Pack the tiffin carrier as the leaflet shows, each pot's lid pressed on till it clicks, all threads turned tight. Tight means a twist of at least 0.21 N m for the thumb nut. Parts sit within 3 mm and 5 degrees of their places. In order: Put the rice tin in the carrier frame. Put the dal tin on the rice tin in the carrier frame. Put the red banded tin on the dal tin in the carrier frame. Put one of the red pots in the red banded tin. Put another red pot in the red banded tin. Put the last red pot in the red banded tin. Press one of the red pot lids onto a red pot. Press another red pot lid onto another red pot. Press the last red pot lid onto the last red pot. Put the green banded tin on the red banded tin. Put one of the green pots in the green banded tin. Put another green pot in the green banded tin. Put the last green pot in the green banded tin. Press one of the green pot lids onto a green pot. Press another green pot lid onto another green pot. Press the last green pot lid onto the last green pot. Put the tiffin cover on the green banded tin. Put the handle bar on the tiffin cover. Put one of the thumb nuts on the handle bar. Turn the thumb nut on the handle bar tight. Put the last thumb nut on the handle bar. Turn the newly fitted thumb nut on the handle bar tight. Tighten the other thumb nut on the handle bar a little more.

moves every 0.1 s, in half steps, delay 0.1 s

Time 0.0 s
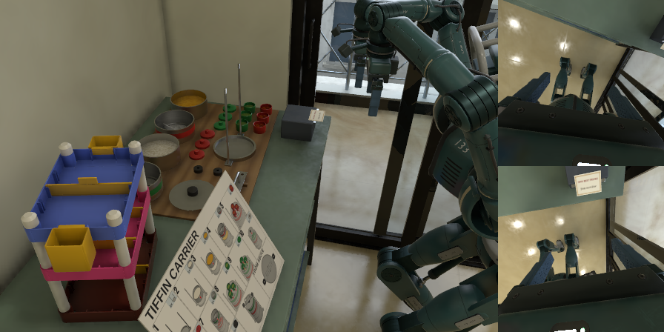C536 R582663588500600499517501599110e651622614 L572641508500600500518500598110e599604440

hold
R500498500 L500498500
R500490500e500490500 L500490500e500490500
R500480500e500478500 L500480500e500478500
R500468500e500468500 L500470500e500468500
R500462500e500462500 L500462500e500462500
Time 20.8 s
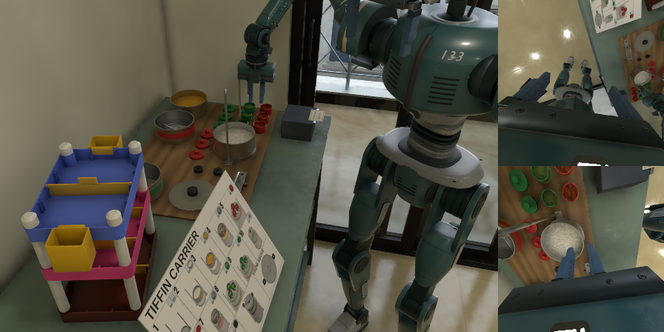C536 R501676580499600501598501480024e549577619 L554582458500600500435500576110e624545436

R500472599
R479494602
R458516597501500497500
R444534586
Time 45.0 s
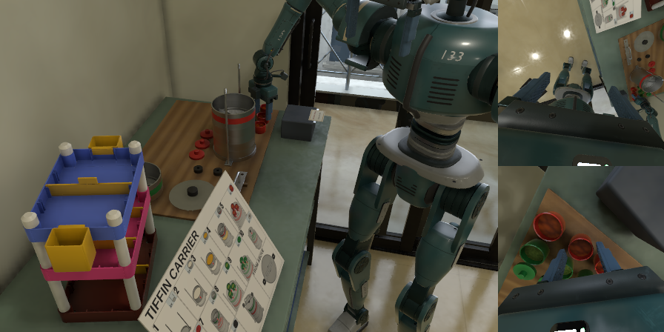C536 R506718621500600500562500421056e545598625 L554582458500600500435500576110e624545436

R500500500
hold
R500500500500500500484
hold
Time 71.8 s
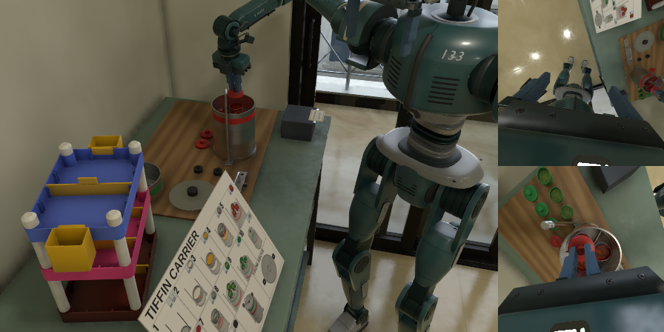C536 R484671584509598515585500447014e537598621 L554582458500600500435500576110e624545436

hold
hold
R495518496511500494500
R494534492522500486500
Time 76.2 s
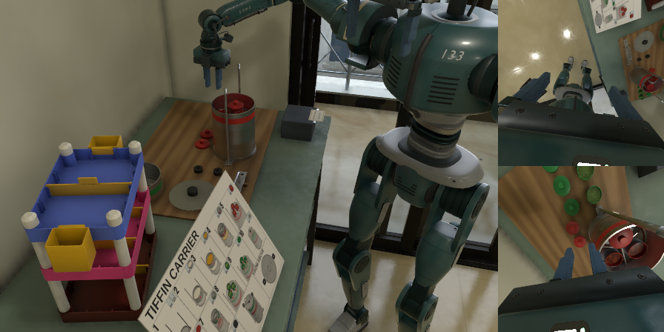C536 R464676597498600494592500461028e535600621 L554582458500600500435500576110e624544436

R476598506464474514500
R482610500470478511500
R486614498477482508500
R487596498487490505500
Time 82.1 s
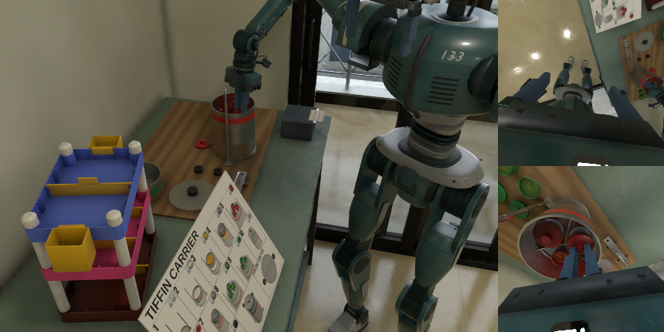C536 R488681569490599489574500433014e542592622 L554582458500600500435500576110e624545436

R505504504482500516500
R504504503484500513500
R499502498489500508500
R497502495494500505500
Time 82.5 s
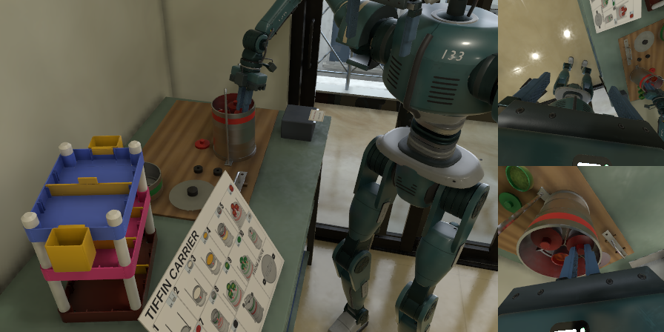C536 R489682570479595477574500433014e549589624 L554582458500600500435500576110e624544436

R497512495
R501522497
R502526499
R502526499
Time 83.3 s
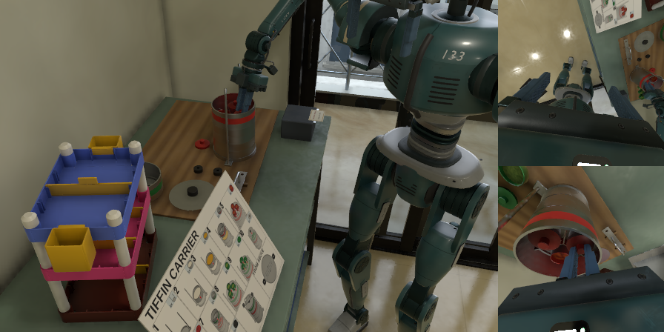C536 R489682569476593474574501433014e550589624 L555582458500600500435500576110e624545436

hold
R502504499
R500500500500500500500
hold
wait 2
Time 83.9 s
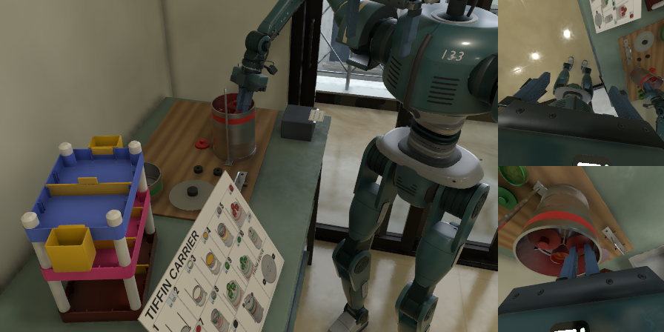C536 R489682569476594474574501433014e550589624 L554582458500600500435500576110e624545436

R500500500500500500514
hold
hold
hold
hold
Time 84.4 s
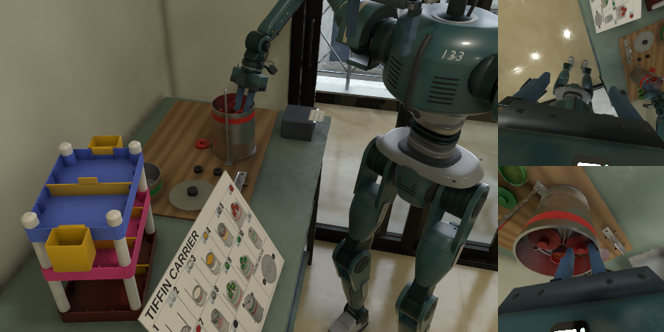C536 R489682569476594474574501433028e550589624 L554582458500600500435500576110e624544436

R498486501501500497500
R494468501504502495500
R470460507509508491500
R440464515515516485500
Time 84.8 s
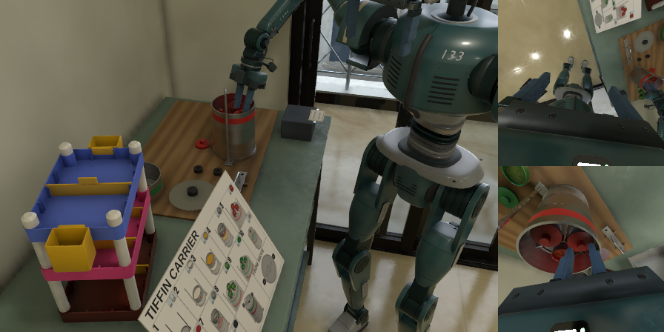C536 R488679569477594475574500433028e550589624 L554582458500600500435500576110e624544436

R415470522520524478500
R405476525525528474500
R407486524524528469500
R409498525522528468500
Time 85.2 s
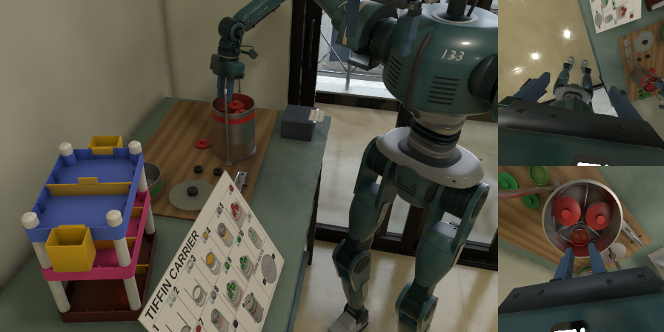C536 R472672573489599491563500422028e537594620 L554582458500600499435500576110e624544436

R421520526522530468500
R433544528520530469500
R457576525519528467500
R476602524516526467500
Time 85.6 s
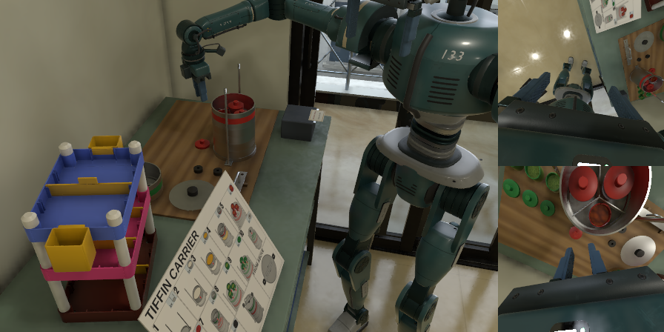C536 R456676578512599505545499411028e516613608 L554582458500600499435500576110e624544436

R492618520514520475500
R501622515509512486500
R507602512
R505574509503500501500
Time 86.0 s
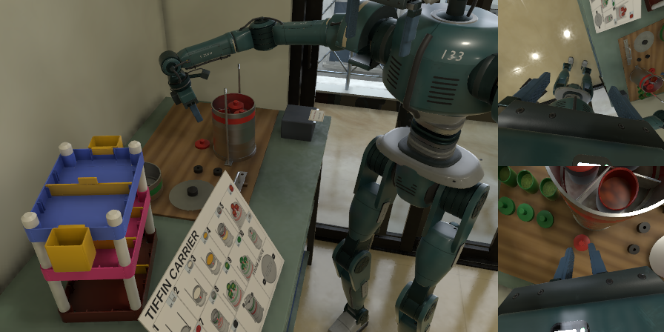C536 R453698582533594510531499405028e507630593 L554582458500600500435500576110e624544436

R503542505
R501518502
hold
hold
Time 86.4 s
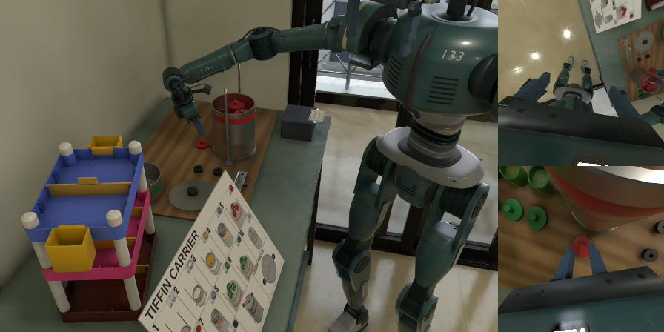C536 R454709583533594511531500405028e506634590 L554582458500600500435500576110e624544436

R498524501
R499548503
R501554502
R500542500
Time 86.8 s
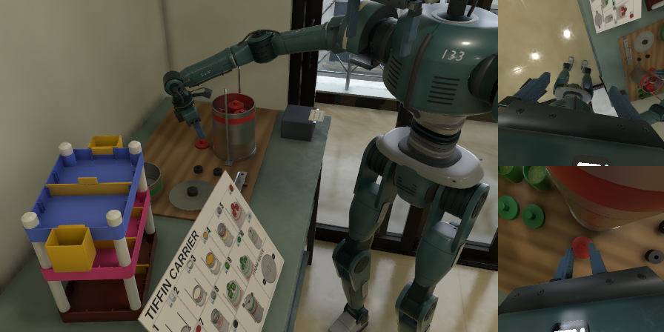C536 R454714583533594510531500405028e506636588 L554582458500600500435500576110e624544436

R500524500
hold
hold
R500500500
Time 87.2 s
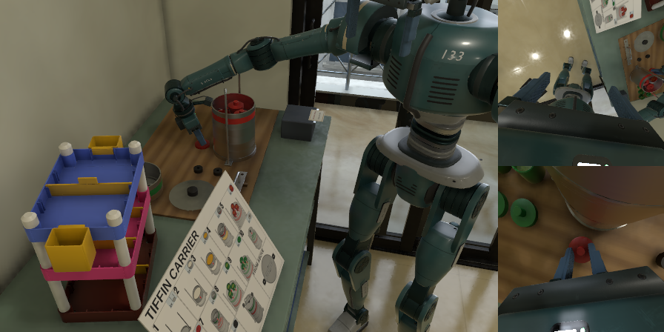C536 R454720583532594510531500405028e505640584 L554582458500600500435500576110e624544436

R500500500500500500472
hold
hold
hold
R500496500
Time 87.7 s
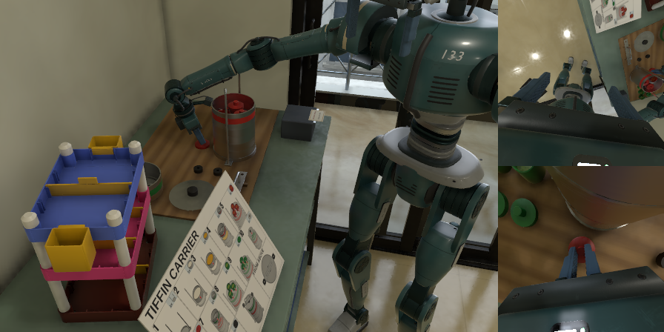C536 R454720583532594510531500405014e505640584 L554582458500600500435500576110e624544436

R500476500500504500500
R497450499500510500500
R492422497500520500500
R488404495500532500500
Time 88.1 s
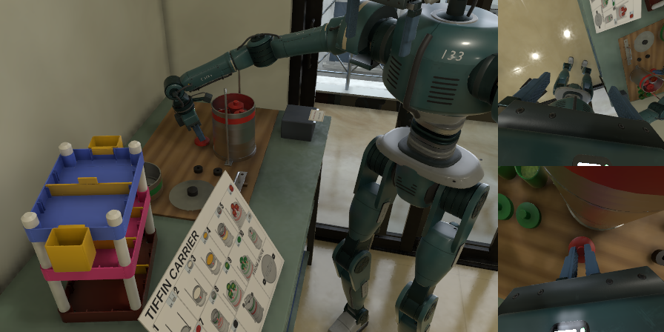C536 R454715583533594510528500404014e506637587 L554582458500600500435500576110e624544436

R488402495500538500500
R488406495500538500500
R490410494500538500500
R495414494500538500500
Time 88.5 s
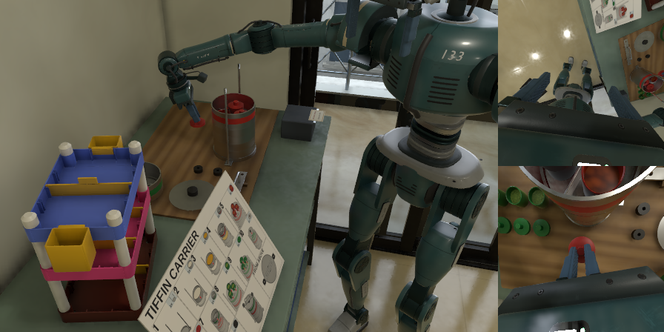C536 R451695582534594502504500400014e506629592 L554582458500600500435500576110e624544436

R504416491500540500500
R515418490500540500500
R537426485498538501500
R558440481498538501500
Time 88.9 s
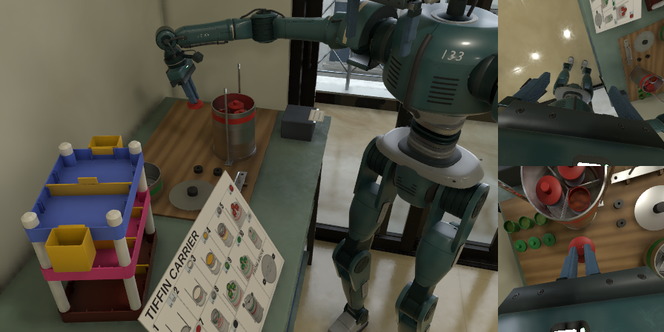C536 R452676581533594492475501403014e508622597 L554582458500600500435500576110e624544436

R577466471499538498500
R590490464499534498500e564424561
R579510465497522499500
R559518474497510499500
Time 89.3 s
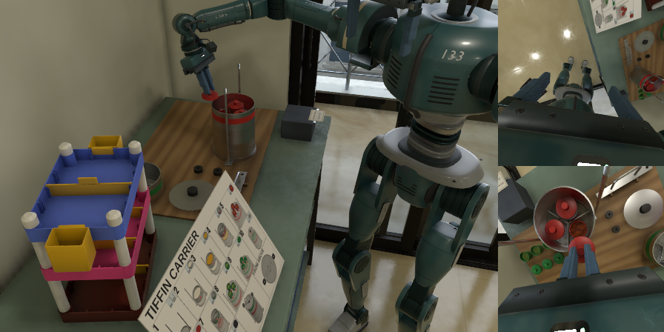C536 R467668575530594485451501413014e520608612 L554582458500600500435500576110e624544436

R531516486
hold
hold
hold
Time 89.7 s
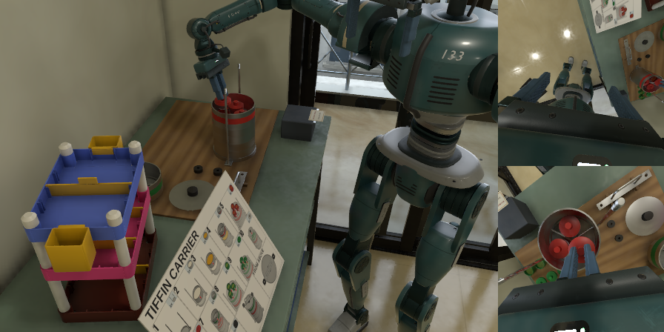C536 R475671572529594482448500415013e525603615 L554582458500600500435500576110e624544436

R504518498507500512500
R505534497515500524500
R505538497519500528500
R504532498517500527500
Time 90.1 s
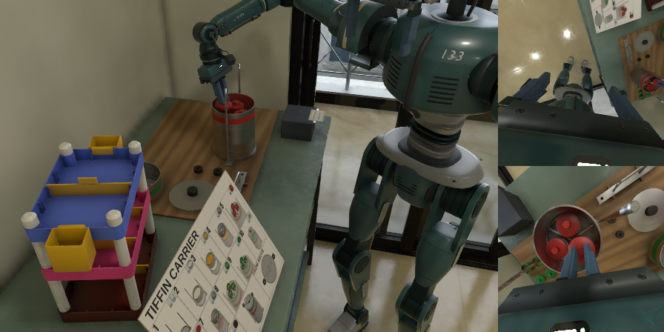C536 R475675571519598489447501415013e526601616 L554582458500600500435500576110e624544436

R502526499509500518500
R500518500
R498510501
hold
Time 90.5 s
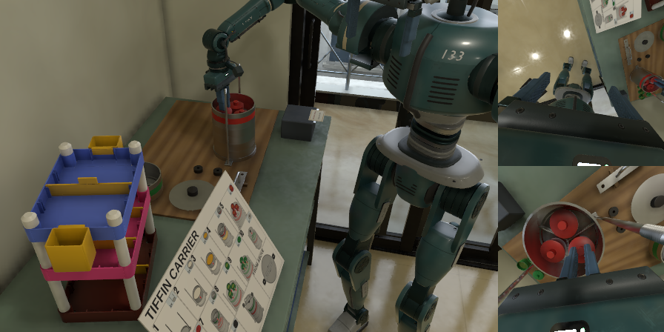C536 R476680571509599495447500415013e528599616 L554582458500600500435500576110e624544436

R496502502
R495502503
R493502504497500495500
R495504503494500489500
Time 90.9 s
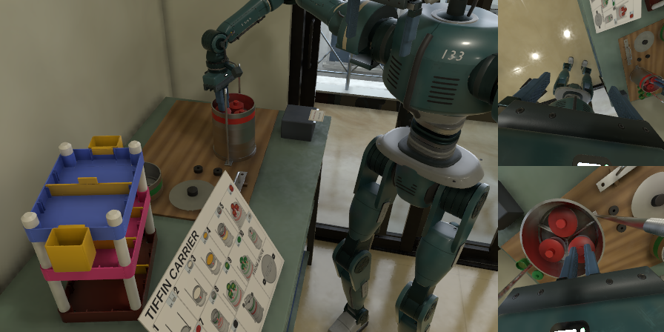C536 R475681572509599494447500415013e527599616 L554582458500600500435500576110e624544436

R496504502489500483500
R496504502487500480500
R497504504487500480500
R497504504489500483500
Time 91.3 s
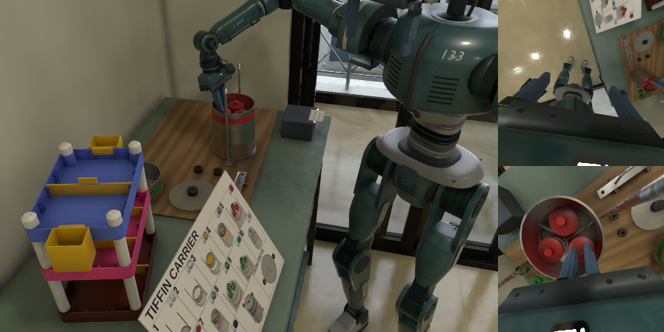C536 R474682572522597487447500415013e525603615 L554582458500600500435500576110e624544436

R500504500493500488500
R502504499496500493500
R502512499
R503522501
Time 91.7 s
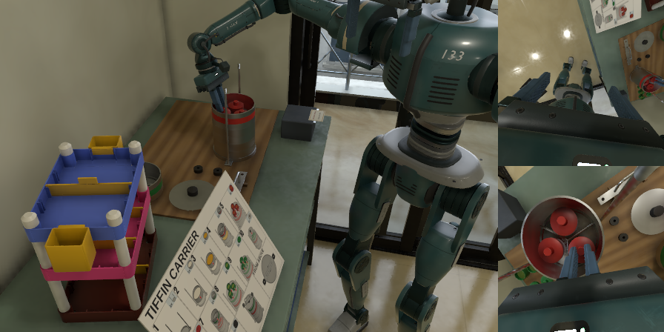C536 R474682572529594482447500415013e522606613 L554582458500600500435500576110e624544436

R503526501
R503528501
R503516501
R503504501
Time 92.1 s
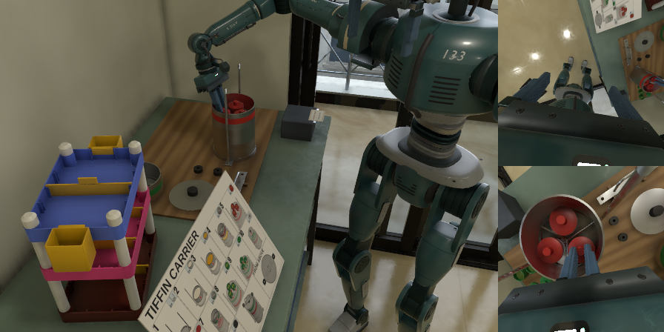C536 R474682572529594481447499415014e522606613 L555582458500600500435500576110e624544436

R503502501
hold
hold
R502502499502500499514
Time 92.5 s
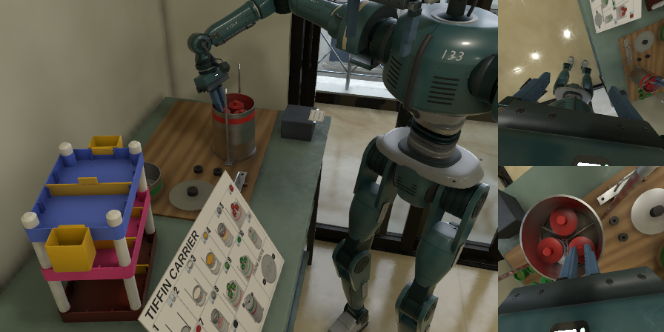C536 R474682572529594482447500415014e522606613 L554582458500600500435500576110e624545436

hold
hold
hold
R500496500
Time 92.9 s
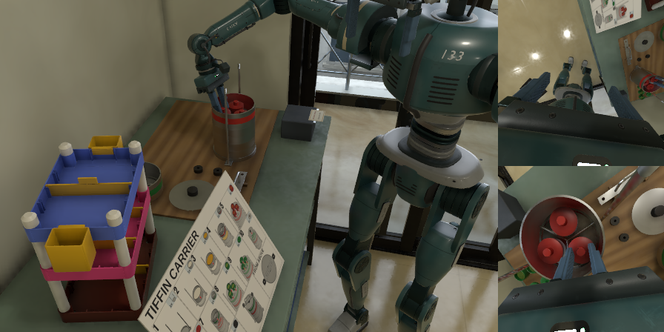C536 R474683572529594482447500415028e522606613 L554582458500600500435500576110e624544436

R500476500500496500500
R497452499501490502500
R485436490503480505500
R474436480504468507500
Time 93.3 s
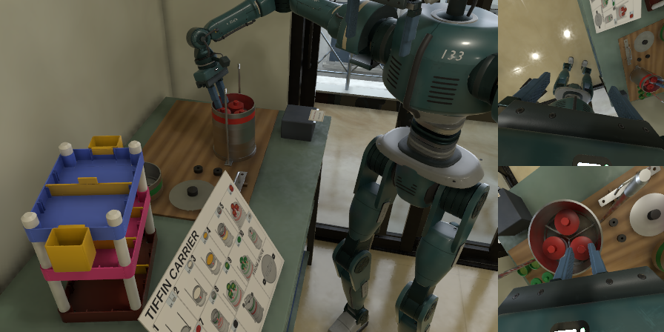C536 R474676572529594484451500413028e523605614 L554582458500600500435500576110e624544436

R461446469504462507500
R454460463502462508500
R453470462502462508500
R455476461502462508500
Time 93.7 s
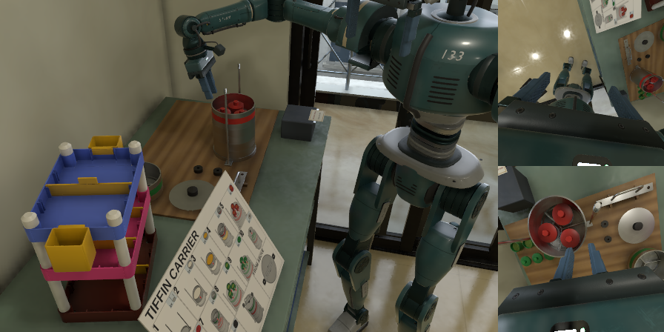C536 R465665566526596493476500403028e517611609 L554582458500600499435500576110e624544436

R455480458502462508500
R455484458500462509500
R455490458500462509500
R458498459500462509500
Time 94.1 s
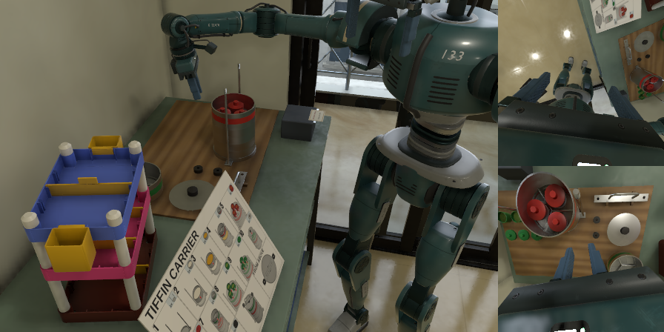C536 R456661557520598500504500400028e508620598 L554582458500600499435500576110e624544436

R460510458500462509500
R463520459498462510500e480506463
R466530461497460511500e484506470
R469532462496460509500
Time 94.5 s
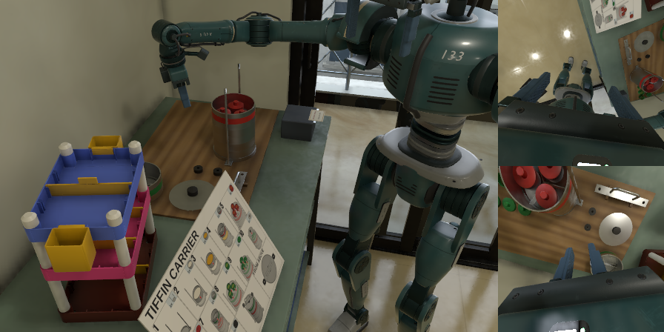C536 R448664548513599504531500405028e503623588 L554582458500600500435500576110e624544436

R472536463496462509500
R473538462496462509500
R473542462495462507500
R475542461495462507500
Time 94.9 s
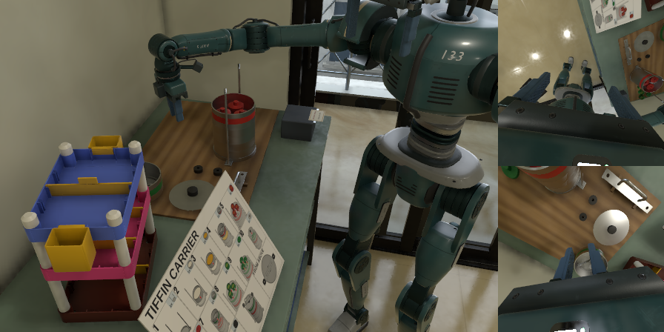C536 R442671540506600504557500418028e500626582 L554582458500600500435500576110e624545436

R474542464493462508500
R476544463493462508500
R476546463492462506500
R475548461494462505500
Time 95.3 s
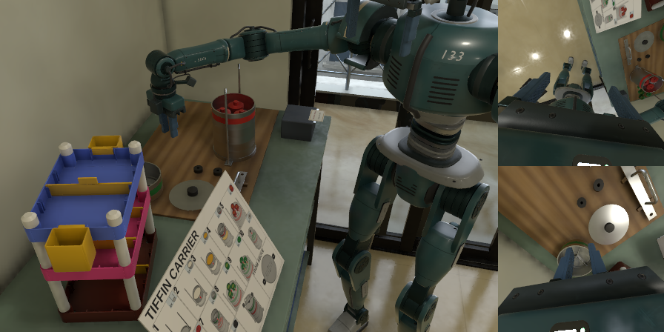C536 R437680532500600500577500436028e499629576 L554582458500600499435500576110e624545436

R476550458491462505500
R477552456491462505500
R476554458491462505500
R476554458493464504500
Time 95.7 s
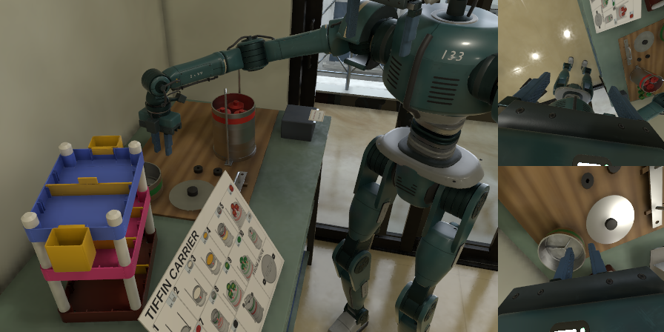C536 R432691523498600494592500460028e498633568 L554582458500600499435500576110e624545436

R479548464493470504500
R484538470495476503500
R492522484
R496508493498496501500
